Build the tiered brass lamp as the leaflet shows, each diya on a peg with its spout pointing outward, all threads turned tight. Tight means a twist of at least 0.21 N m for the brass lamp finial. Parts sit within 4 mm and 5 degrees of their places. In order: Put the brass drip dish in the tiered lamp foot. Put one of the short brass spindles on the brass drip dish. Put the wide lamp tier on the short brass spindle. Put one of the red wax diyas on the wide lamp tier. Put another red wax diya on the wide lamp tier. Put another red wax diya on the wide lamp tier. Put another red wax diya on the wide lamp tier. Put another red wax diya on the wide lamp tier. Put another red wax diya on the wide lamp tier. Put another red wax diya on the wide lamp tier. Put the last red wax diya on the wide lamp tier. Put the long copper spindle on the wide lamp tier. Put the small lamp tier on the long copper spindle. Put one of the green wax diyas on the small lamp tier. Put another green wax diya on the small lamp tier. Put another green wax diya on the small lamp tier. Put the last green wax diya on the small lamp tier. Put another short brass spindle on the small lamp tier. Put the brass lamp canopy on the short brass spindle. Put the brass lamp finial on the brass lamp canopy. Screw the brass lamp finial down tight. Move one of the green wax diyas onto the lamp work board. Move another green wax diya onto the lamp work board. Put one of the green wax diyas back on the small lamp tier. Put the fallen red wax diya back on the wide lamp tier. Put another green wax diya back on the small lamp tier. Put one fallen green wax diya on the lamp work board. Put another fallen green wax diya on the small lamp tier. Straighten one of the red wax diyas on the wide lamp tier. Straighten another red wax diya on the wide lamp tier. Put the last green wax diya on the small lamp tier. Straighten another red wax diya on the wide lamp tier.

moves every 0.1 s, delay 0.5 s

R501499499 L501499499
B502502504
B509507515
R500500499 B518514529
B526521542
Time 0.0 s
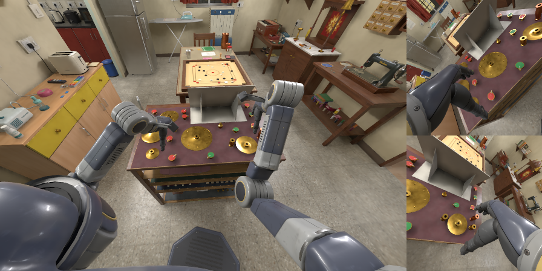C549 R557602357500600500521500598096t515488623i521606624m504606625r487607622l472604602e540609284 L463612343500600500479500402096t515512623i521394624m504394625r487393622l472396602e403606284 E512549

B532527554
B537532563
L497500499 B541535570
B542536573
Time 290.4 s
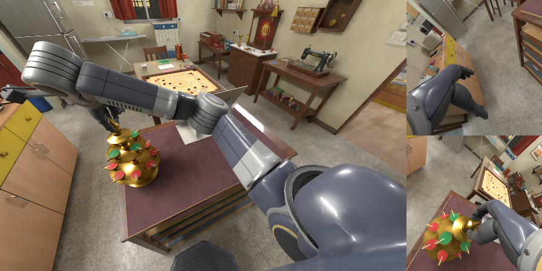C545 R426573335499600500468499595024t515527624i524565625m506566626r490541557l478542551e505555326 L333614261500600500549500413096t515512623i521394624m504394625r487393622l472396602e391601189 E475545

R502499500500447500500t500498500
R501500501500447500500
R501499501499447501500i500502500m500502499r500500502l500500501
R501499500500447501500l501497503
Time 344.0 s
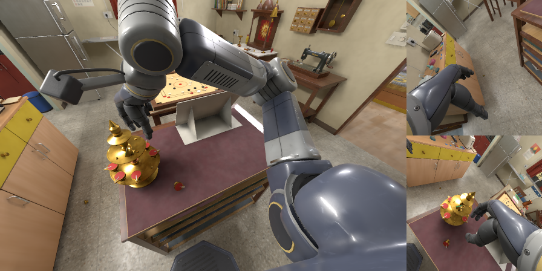C545 R461558313500600500423500564042t515518625i524575625m506575625r490541566l479539560e544537333 L333615261500600500549500413096t515512623i521394624m504394625r487393622l472396602e391601190 E475545

hold
hold
E507501
E527503
E555507
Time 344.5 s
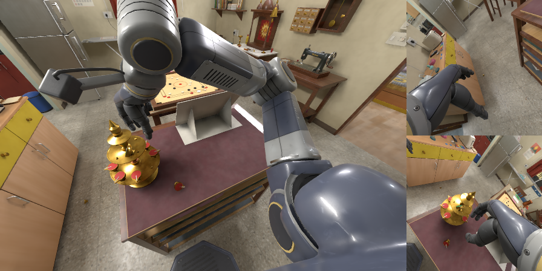C545 R461558313500600500423500564042t515518625i524575625m506575625r490541566l479539560e544537333 L333615261500600500549500413096t515512623i521394624m504394625r487393622l472396602e391601190 E475545

E587510
E616514
E639516
E653518
E659518
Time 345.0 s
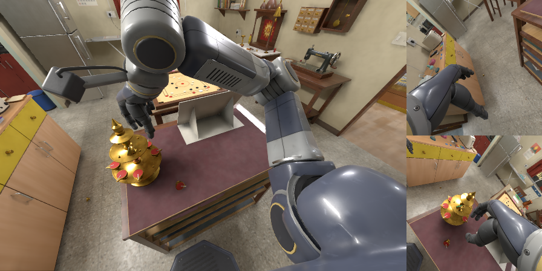C545 R464558314500600500426500567042t515518625i524575625m506575625r490541566l479539560e548537332 L334615267500600500547500411096t515512623i521394624m504394625r487393622l472396602e390601193 E477545

E657518
E645516
E625514
E597511
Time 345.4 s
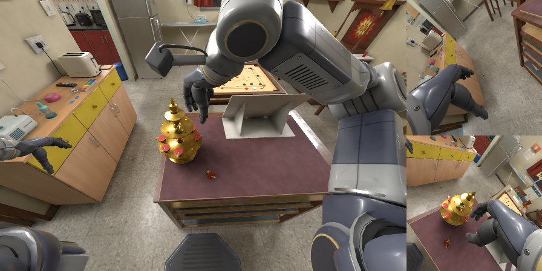C548 R504557322500600500462500592042t515518625i524575625m506575625r490541566l479539560e587536302 L366614335500600500504500400096t515512623i521394624m504394625r487393622l472396602e385600245 E502548

E564508
hold
hold
hold
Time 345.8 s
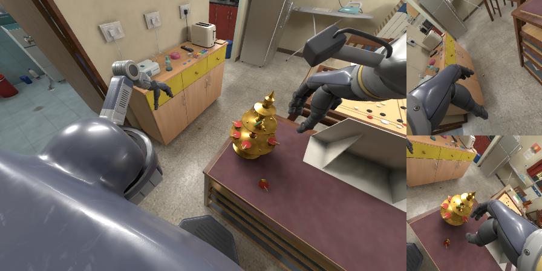C553 R566555296500600500535500594042t515518625i524575625m506575625r490541566l479539560e613534224 L474612399500600500435500424096t515512623i521394624m504394625r487393622l472396602e427598320 E545553

hold
hold
hold
hold
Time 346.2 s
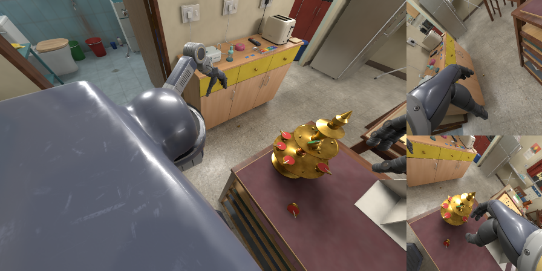C555 R581554276500600500559500581042t515518625i524575625m506575625r490541566l479539560e607534195 L521612401500600500417500445096t515512623i521394624m504394625r487393622l472396602e453598337 E561555

L504500496502504501500
L509501494504509502500
L514503491505513503500
L517504490506516503500
L518504490507517502500
L517504489507517502500
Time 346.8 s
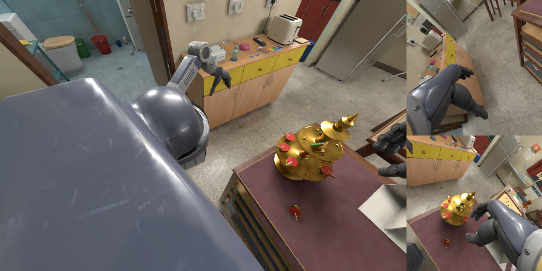C555 R582554275500600500560500580042t515518625i524575625m506575625r490541566l479539560e607534193 L523612400500600500416500446096t515512623i521394624m504394625r487393622l472396602e455598338 E562555

L517503489508517502500
L517503489508517501500
L517504489508517501500
L516504490508517501500e504500502
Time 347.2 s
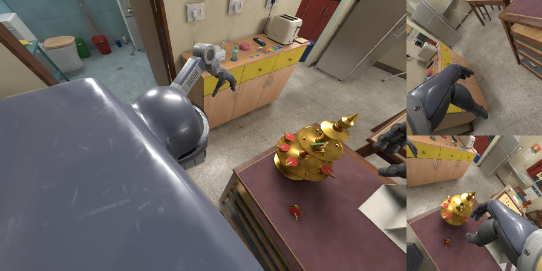C555 R582554275500600500560500580042t515518625i524575625m506575625r490541566l479539560e607534193 L529613398497600507407500462096t515512623i521394624m504394625r487393622l472396602e457598339 E562555

L517504490507517500500e504500502
L516504490507517499500e505502501
L516505489507517498500e505504499
L516504489508517498500
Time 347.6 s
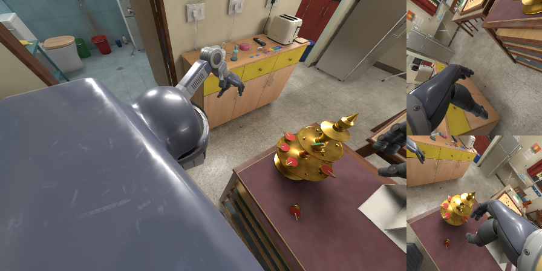C555 R582554275500600500560500580042t515518625i524575625m506575625r490541566l479539560e607534193 L537615394498598521400500490096t515512623i521394624m504394625r487393622l472396602e460599339 E562555

L516504489508517498500
L516504490507517497500
L516504491507517497500
L516504491507517497500
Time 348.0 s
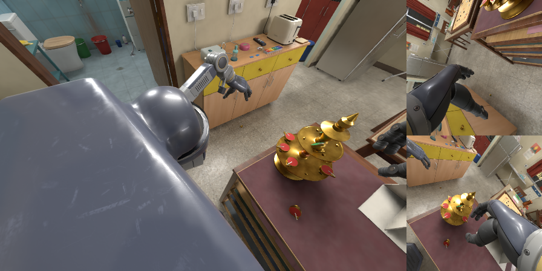C555 R582554275500600500560500580042t515518625i524575625m506575625r490541566l479539560e607534193 L545617390505595531401500516096t515512623i521394624m504394625r487393622l472396602e462600340 E562555

L516504490507517496500
L515504490506517495500
L515505490506517495500
L515505491506517495500
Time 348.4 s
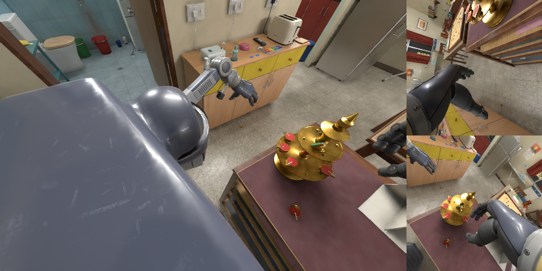C555 R582554275500600500560500580042t515518625i524575625m506575625r490541566l479539560e607534193 L552619387516591538408500538096t515512623i521394624m504394625r487393622l472396602e464602339 E562555

L515504492506517495500e509499504
L515504492505516494500e509498504
L512503493504514495500
L509502494503510497500
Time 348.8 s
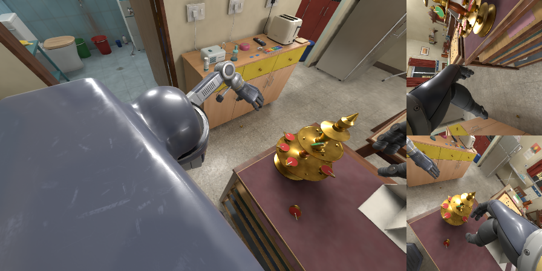C555 R582554275500600500560500580042t515518625i524575625m506575625r490541566l479539560e607534193 L560621383532586541421500561096t515512623i521394624m504394625r487393622l472396602e467603339 E562555

L504500497501505498500
L501499498
hold
hold
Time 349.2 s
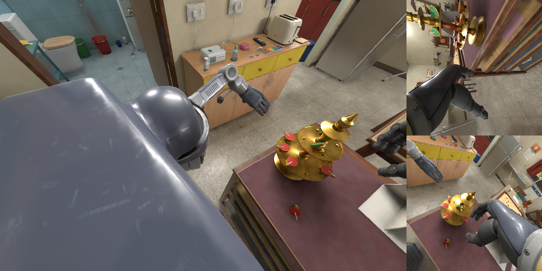C555 R582554275500600500560500580042t515518625i524575625m506575625r490541566l479539560e607534193 L568624379550578537440500580096t515512623i521394624m504394625r487393622l472396602e471604340 E562555

L498502499501495500500
L496504498501490500500
L494506497500486500500
L493508497500483501500
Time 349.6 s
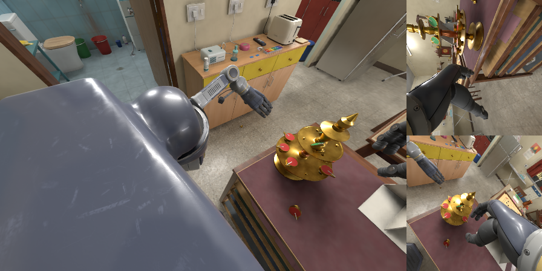C555 R582554275500600500560500580042t515518625i524575625m506575625r490541566l479539560e606534193 L570624379555576534446501584096t515512623i521394624m504394625r487393622l472396602e472604340 E562555

L493509498500481500500
L493508498500481500500
L493508498500481500500e494513482
L493508498501481500500
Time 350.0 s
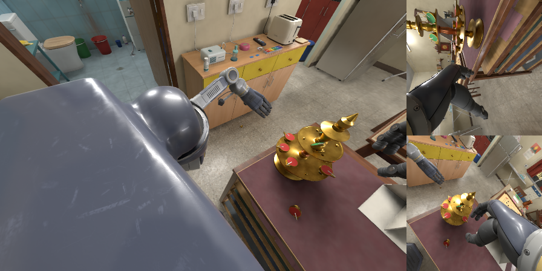C555 R582554275500600500560500580042t515518625i524575625m506575625r490541566l479539560e606534193 L569625379552576539440500580096t515512623i521394624m504394625r487393622l472396602e471606338 E562555

L493508498501481500500
L494508498500481500500
L494508499500481500500
L494508499500481500500
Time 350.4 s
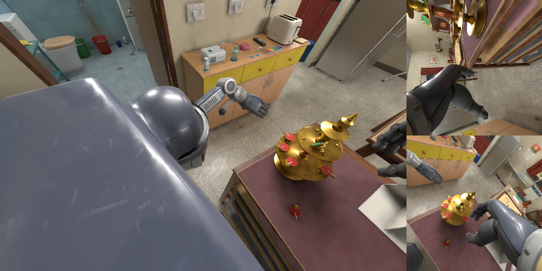C555 R582554275500600500560500580042t515518625i524575625m506575625r490541566l479539560e607534193 L566629379539577551421500561096t515512623i521394624m504394625r487393622l472396602e468613330 E562555

L493508499500481500500
L493509499500481500500
L493509499501481500500
L493508499501481500500
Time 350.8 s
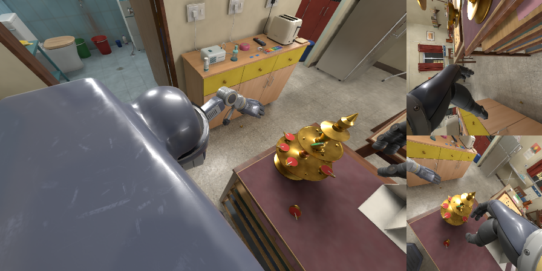C555 R582554275500600500560500580042t515518625i524575625m506575625r490541566l479539560e607534193 L562633379523576560407500536096t515512623i521394624m504394625r487393622l472396602e467619321 E562555

L494508499500481500500
L494508500500481500500
L493509500501481500500
L493509501501481500500
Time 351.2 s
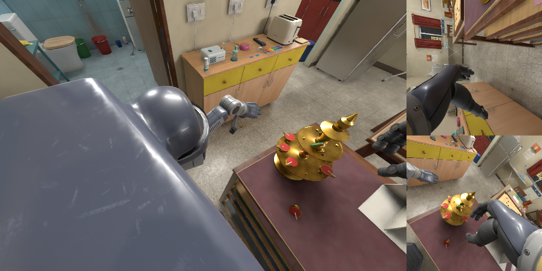C555 R582554275500600500560500580042t515518625i524575625m506575625r490541566l479539560e607534193 L559638379503577564400500504096t515512623i521394624m504394625r487393622l472396602e472626309 E562555

L493508501500481501500
L493508501500480501500
L493508501500480500500e507498510
L493509500500481499500e507497511
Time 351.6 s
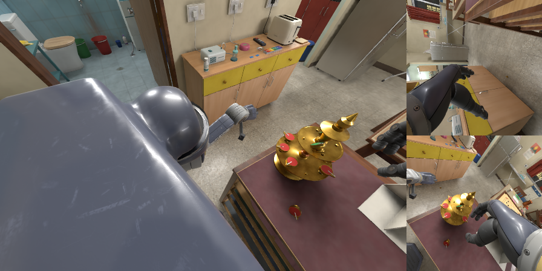C555 R582554275500600500560500580042t515518625i524575625m506575625r490541566l479539560e607534194 L556641379487577563402500479096t515512623i521394624m504394625r487393622l472396602e476628305 E562555

L493508500501481500500
L493508501500481500500
L493508501500481500500
L493509501500481500500
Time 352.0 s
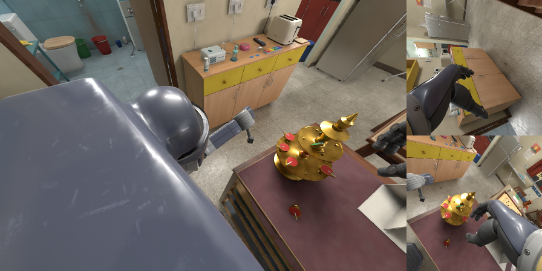C555 R582554275500600500560500580042t515518625i524575625m506575625r490541566l479539560e606534193 L552646380467576555414500448096t515512623i521394624m504394625r487393622l472396602e481629305 E562555

L493509501500481500500
L492508502500481500500
L492508502500481500500
L493509501500482500500
